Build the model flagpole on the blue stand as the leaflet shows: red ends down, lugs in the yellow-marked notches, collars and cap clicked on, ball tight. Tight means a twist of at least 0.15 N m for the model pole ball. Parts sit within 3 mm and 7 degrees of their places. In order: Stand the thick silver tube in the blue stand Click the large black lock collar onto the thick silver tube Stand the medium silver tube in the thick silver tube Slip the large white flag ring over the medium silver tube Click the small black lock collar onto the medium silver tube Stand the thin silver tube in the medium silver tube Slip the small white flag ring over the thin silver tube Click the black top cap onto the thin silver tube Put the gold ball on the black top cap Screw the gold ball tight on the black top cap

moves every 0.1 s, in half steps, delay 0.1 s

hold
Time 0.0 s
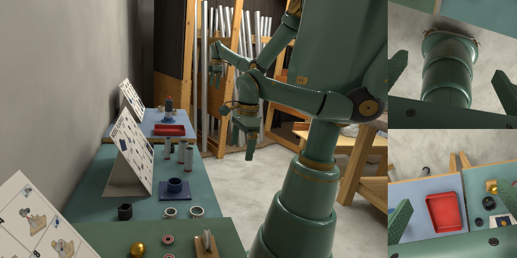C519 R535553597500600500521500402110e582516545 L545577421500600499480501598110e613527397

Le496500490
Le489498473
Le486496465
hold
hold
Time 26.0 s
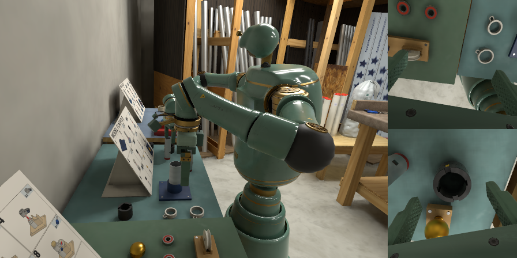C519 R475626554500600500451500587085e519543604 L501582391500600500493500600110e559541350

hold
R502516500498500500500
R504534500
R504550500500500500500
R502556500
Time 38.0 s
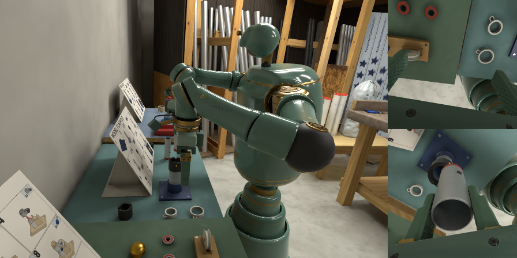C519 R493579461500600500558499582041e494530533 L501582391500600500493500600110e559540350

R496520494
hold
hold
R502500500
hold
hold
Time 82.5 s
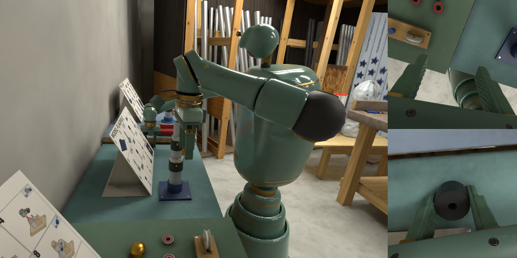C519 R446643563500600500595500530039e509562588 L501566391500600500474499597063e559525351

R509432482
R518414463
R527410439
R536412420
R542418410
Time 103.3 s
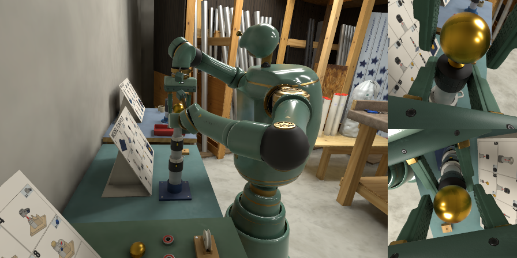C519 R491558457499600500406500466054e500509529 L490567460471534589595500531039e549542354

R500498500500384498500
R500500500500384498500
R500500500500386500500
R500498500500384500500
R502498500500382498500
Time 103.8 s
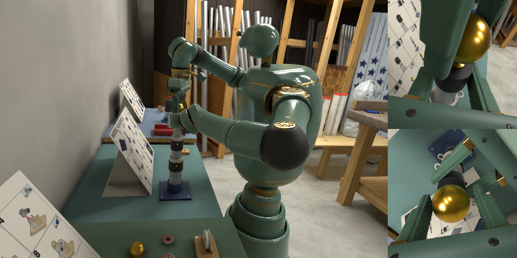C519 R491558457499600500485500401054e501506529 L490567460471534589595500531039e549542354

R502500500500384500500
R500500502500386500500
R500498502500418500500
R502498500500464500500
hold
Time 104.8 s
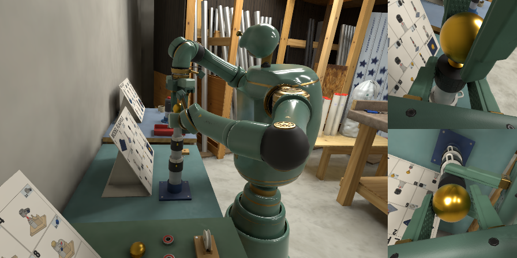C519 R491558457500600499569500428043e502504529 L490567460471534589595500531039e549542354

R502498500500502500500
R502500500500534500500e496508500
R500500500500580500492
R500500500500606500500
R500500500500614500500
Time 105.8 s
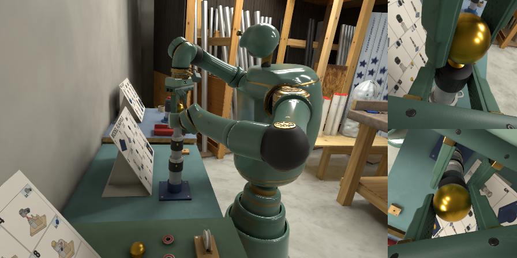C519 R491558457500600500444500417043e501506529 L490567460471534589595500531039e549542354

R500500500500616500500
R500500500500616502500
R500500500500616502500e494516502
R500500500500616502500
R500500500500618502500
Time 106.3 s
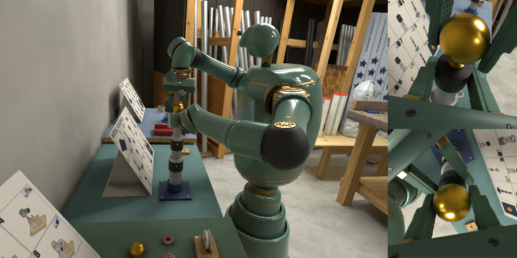C519 R491558458500600501402500520043e500509529 L490567460471534589595500531039e549542354

R500500500500614502500
R500500502500614502500
R500500502500618502500e494520502
R500500502500616502500
R500500500500616500500
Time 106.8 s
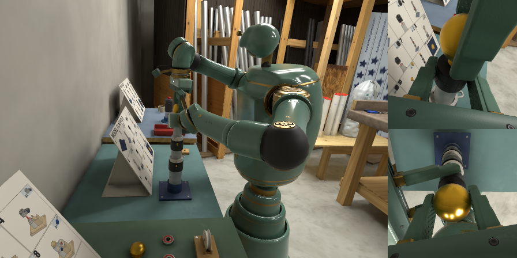C519 R491558458500600500461500592043e498513529 L490567460471534589595500531039e549542354

R502500500500616500500
R502500500502614500500
R500500500500616500500e494526494
R500500500500616500500
R500500500500616500500
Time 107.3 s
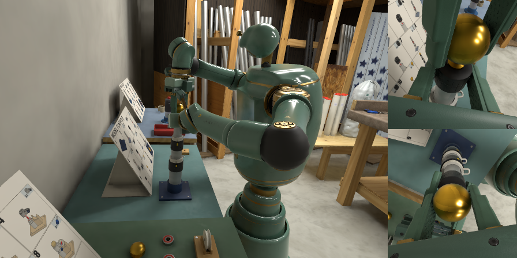C519 R491558457500600499570500571043e497519528 L490567460471535589595500531039e549542354

R502500500500618500500
R502500500500616500500
R502500500500616500500
R500500500500616500500e498526492
R500500500500610500500
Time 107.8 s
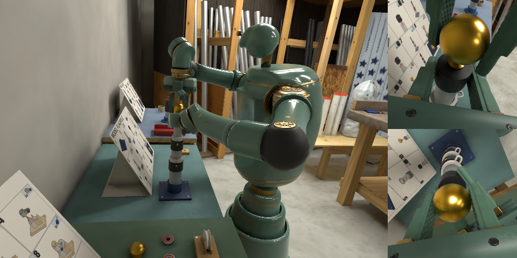C519 R491558457500600500596500472043e496524527 L490567460471534589595500531039e549542354

R500500500500600500500e499538484
R502500498500584500500
R502500498498548500500
R502500498498516500500
hold
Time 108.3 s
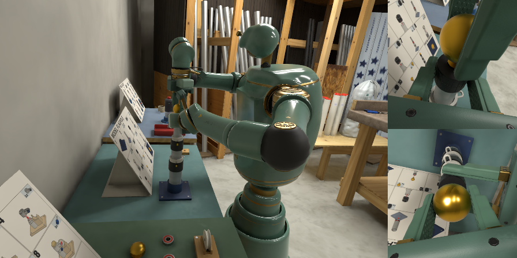C519 R491558457500600500556500417043e496533523 L490567460471534589595500531039e549542353

hold
R502500498500498500515
R502500498500498500511
hold
hold
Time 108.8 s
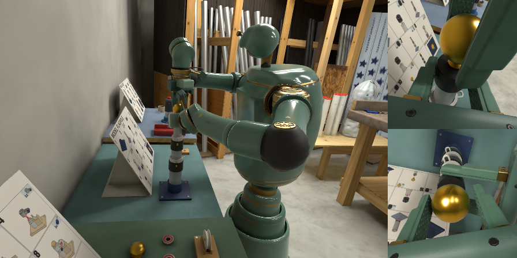C519 R491558457499600500555500417054e496533523 L490567460471534589595500531039e549542354

R500498502500486500500
R500498502500442500500e497474514
R500498502500404500500e499456520
R500498502500386498500
R502498500500384498500
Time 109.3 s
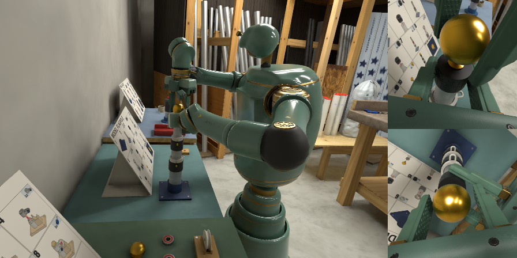C519 R491558457499600500582500443054e496529525 L490567460471534589595500531039e549542354

R502500500500386500500
R500500500498386500500
R500498502500384498500
R500498502500384500500
R500498500500384500500
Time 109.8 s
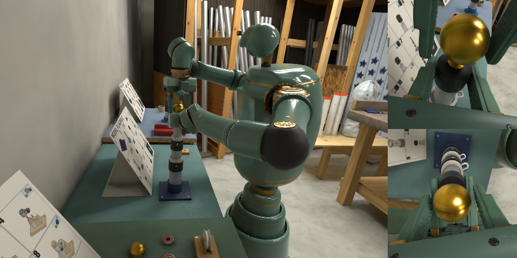C519 R491558457500600500583500556054e497521527 L490567460471534589595500531039e549542354

R502498500500386500500e502488500
R500500500500384500500
R500500500500386498500
R500498500500386498500
R502498500500384500500
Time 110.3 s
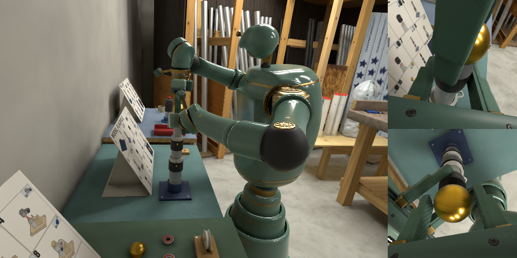C519 R491558457501600501492500600054e498516528 L490567460471534589595500531039e549542353

R500498502498384500500
R500498502500384500500
R500500500500384500500
R502500498500386498500
R500498500500386498500
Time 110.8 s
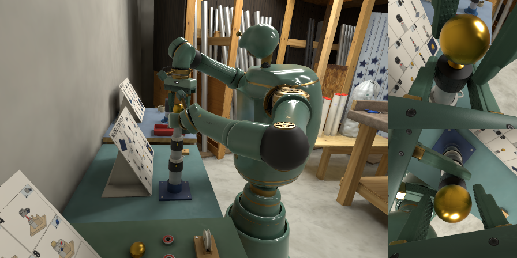C519 R491559457500600501408500540054e499511529 L490567460471534589595500531039e549542353

R500498502500384500500e502494504
R500500500498384500500
R500500500500384498500
R500498500500384500500
R502498500500384500500
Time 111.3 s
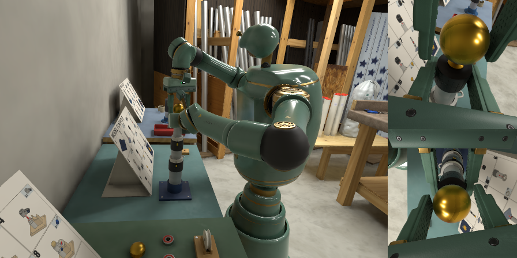C519 R491558457500600500421500438054e500508529 L490567460471534589595500531039e549542354

R502500502500386500500
R500500500500384498500
R500498500500384498500
R500498500500386500500
R502500500500386500500
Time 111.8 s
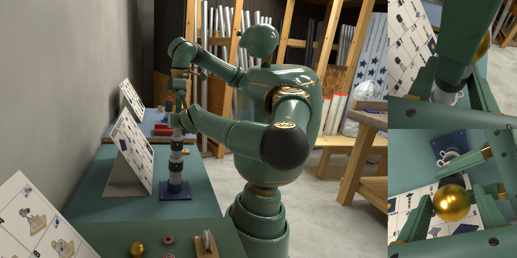C519 R491558457500600500516500401054e502505529 L490567460471534589595500531039e549542354

R502500500500398500500
R500498500500440500500
hold
hold
R502500500500502500492
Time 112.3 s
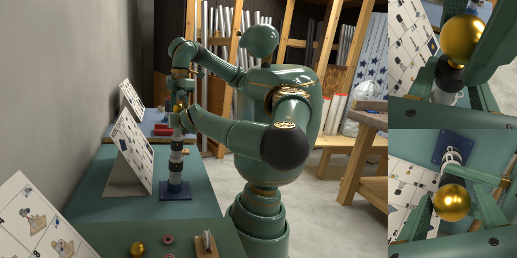C519 R491558457500600499568500427054e502504529 L490567460471534589595500531039e549542354

hold
R500500500500500500492
hold
R500500500500502500500
R500500502500534500500e496506498
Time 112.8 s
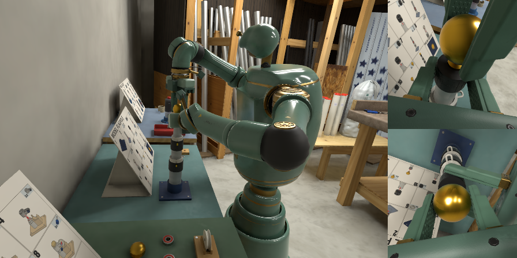C519 R491558457500600499568500427043e502504529 L490567460471534589595500531039e549542354

R500500500500580502492
R500500500500608502500
R502500500500614500500
R500500500500614500500
R500500500500614500500e494514498
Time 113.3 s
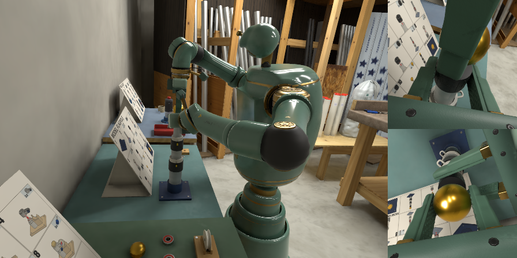C519 R491558457499600500493500400043e502505529 L490567460471534589595500531039e549542354

R500500500500614500500
R500500500500614500500
R500500500500614500500
R500500500500616500500
R500500500500614500500
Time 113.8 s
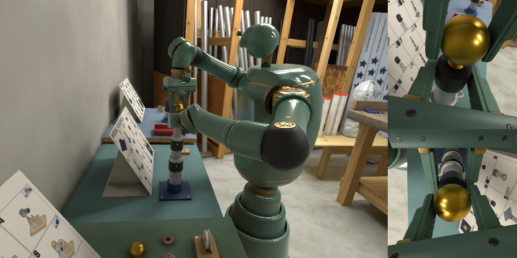C519 R491558457500600500410500457043e501508529 L490567460471534589595499531039e549542354

R500500500500616500500e494516500
R500500500500616500500
R500500500500616500500
R500500500500616500500
R500500500500616500500e492520502
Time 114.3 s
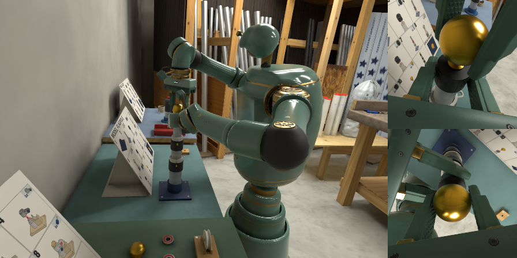C519 R491558457500600501419499559043e499511529 L490567460471535589595499531039e549542354

R500500500498616500500
R500500500498616500500
R500500500500614500500
R502500500500614500500
R500500500500616502500e494524498
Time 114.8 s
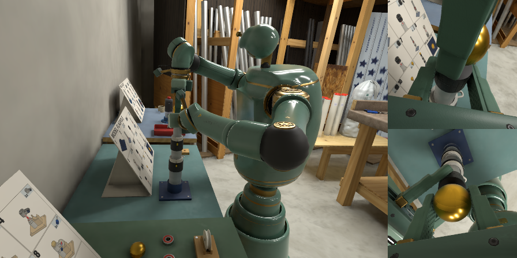C519 R491558457500600500503500600043e498515528 L490567460471535589595500531039e549542354

R500500500500616502500
R500502500498614500500
R502500500498614500500
R500500500500614502500
R500500500500614502500
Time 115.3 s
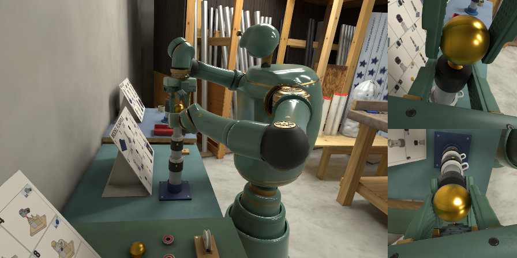C519 R491558457500600500593500536043e497521528 L490567460471535589595500531039e549542354

R502500500500598500500e496530492
R500500500500576500500
R500502500500562500500
R502502500500558502500
R502500500500558502500
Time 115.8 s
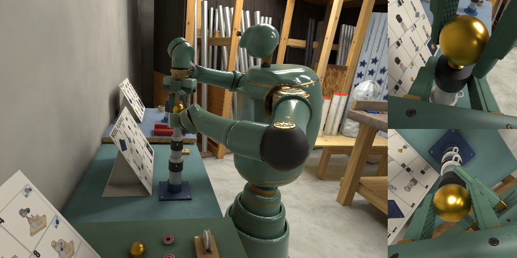C519 R491559457500600500594500466043e496526526 L490567460471534589595500531039e549542354

R500500498500558500500
R500500498500560500500
R502500500500558500500
R502500500500542500500
R502500500500520500500
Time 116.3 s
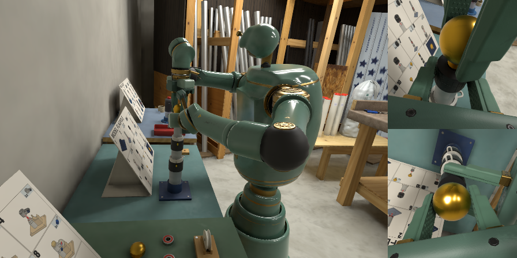C519 R491559457500600500561500421043e496531524 L490567460472534590595500530039e549542354

hold
hold
R502500500500500500527 L498502500500498500531
hold
L498500500
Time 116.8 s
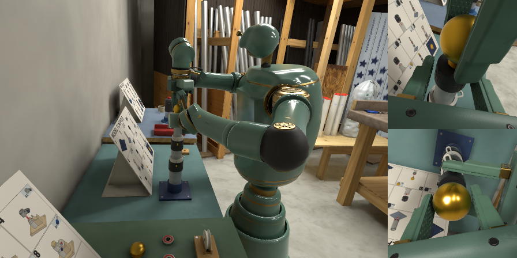C519 R491559457499600500557500418063e496533523 L490567460472534590595500530062e549542354

R502500500
hold
R502488500 L505494488
R500472500 L509490474
R502450504 L516482457
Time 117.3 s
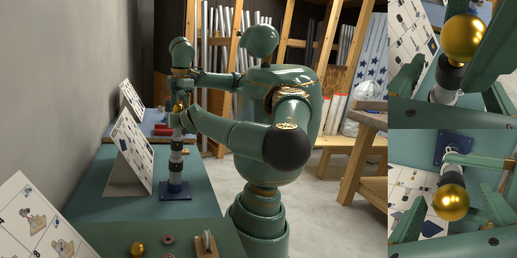C519 R491558457499600500557500418070e496533523 L490567459471534589595500531070e550542353

R503434512 L521476441
R510442544 L523472433
R514466583 L523472431
R514488599 L519476445
R514498595500500498500 L514482461
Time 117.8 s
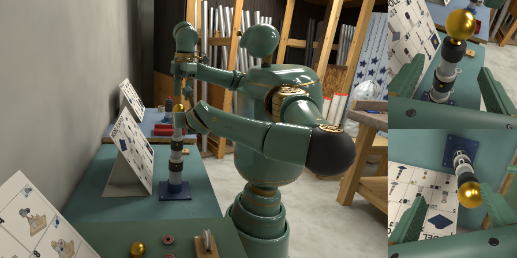C519 R493545469499600499557500418070e495523531 L496560442470534589595500531070e567540348

R511500569 L509492476
R508500546
R505500526
hold
R502500502 L500498500
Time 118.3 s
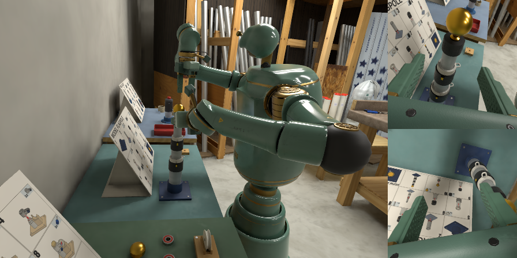C519 R495545483499600499557500418070e494524547 L497558438471534589595500531070e572539348

hold
hold
hold
hold
hold
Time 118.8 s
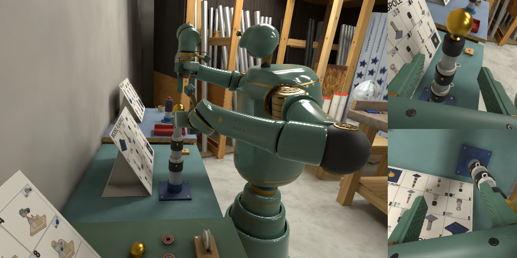C519 R495545483500600500557500418070e494524547 L497558438471534589595500531070e572539348

hold
hold
hold
hold
hold
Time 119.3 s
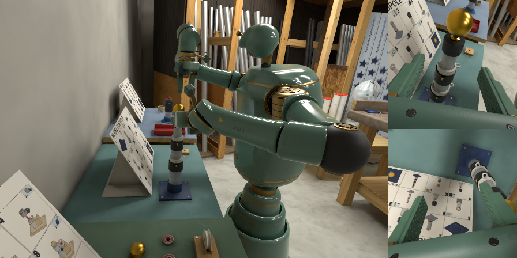C519 R495545483500600500557500418070e494524547 L497558438471534589595500531070e572539348

done
